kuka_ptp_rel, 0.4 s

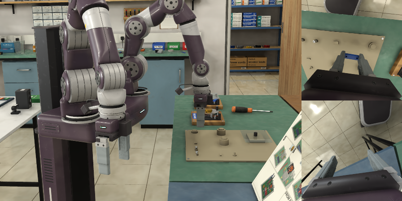R joints 41 1 30 114 0 34 -41, 285 -382 139, 0 0 -100, 0 100 0, 94. L joints 17 8 36 119 3 17 -6, 320 262 68, 1 -1 -100, -24 97 -1, 41. Torso joints 678. Base. Camera 770 -1222 529, -40 89 -23, 91 41 -2

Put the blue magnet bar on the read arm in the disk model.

L: PTP_REL {A1 17.20, A2 5.51, A3 -3.30, A4 -8.14, A5 -0.52, A6 6.07, A7 -22.66}
L: GRIP(35.2)
